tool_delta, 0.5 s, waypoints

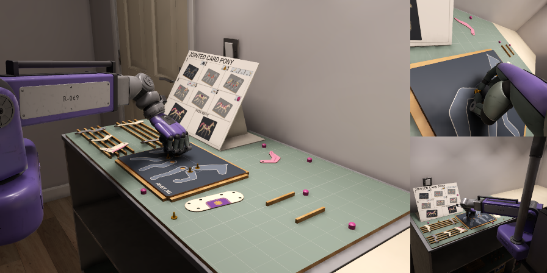R -88 433 1066, 0 100 0, 86 0 -51, 0, tips 18 36 105, 19 58 104, 7 32 73, -8 30 66, -17 31 59. Base. Camera 452, 0 33 94, 100 0 0

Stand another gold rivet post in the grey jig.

R500500502500500500500t500501499i500499499m500501504r500500502l500500504 B500500500
